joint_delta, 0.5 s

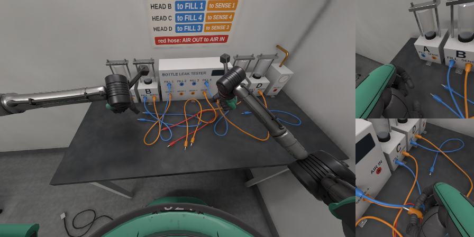R joints 38 32 -36 111 19 -107 127, 526 -178 953, 38 37 -85, 18 -93 -32, 2, tips 19 35 106, 18 57 108, 7 46 62, -10 43 55, -22 42 50. L joints 87 56 -94 127 43 -97 132, 460 193 978, 22 -15 -96, -57 -82 0, 14, tips 17 -27 107, 17 -67 108, 6 -44 74, -10 -40 66, -21 -39 59. Torso joints 302. Base. Head 0 47. Camera 109 0 1351, 63 0 -78, 0 -100 0

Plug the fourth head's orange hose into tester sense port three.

R569344412274446530569498t502516491i503484489m500500500r500500499l501499501 L500500500500500500500501t500501500i500500500m500500500r500500500l500500500 B500500500
